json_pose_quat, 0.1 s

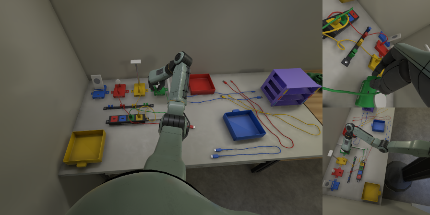R 745 -186 72, 24 0 -97, 30 95 7, 0, tips 18 43 149, 23 70 151, 8 54 76, -14 51 67. Base. Head -17 51. Camera 102 -23 720, 60 -18 -78, -29 -96 0
{"arm": {"position": [0.745, -0.186, 0.072], "rotation": [0.118, 0.157, 0.980, 0.017], "gripper": 0.000, "thumb": [0.018, 0.043, 0.149], "index": [0.023, 0.070, 0.151], "middle": [0.008, 0.054, 0.076], "ring": [-0.014, 0.051, 0.067]}, "base": [0.000, 0.000, 0.000], "head": [-0.298, 0.899]}

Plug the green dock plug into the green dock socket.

{"arm": {"position": [0.756, -0.182, 0.070], "rotation": [0.118, 0.156, 0.980, 0.022], "thumb": [0.022, 0.059, 0.143], "index": [0.025, 0.052, 0.145]}, "head": [-0.295, 0.898]}
